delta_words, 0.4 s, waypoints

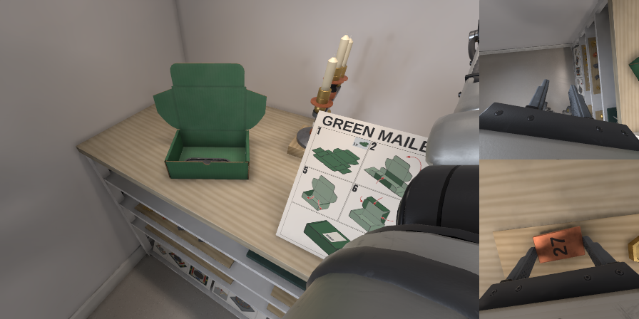R 571 445 383, 10 97 22, 91 0 -42, 89. L -368 264 122, -24 93 29, 77 0 64, 39. Base. Head -40 42. Camera 488, 0 67 74, 100 0 0

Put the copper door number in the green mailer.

R left 59 up 70 away 23 tipnear 1 ccw 8 tipleft 4 close 10 L left 1 tipaway 0 B500500500 E501500
